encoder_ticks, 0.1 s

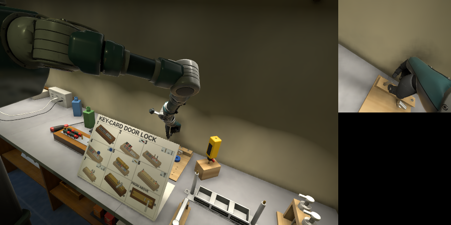R joints 70 63 -118 82 -154 29 -89, 532 -415 88, -1 -1 -100, 95 -31 -1, 11, tips 15 29 124, 15 65 125, 7 44 74, -10 40 66, -21 39 59. Torso joints 904. Base. Camera -308 -490 637, 90 10 -42, 17 -98 11
2849,2764,706,2984,294,2372,1039,11,15,29,124,15,65,125,7,44,74,-10,40,66,-21,39,59,904,0,0,2048

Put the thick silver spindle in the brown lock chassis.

2832,2757,715,2970,278,2368,1055,11,15,28,124,15,65,125,6,43,73,-10,40,66,-21,39,59,904,0,0,2048
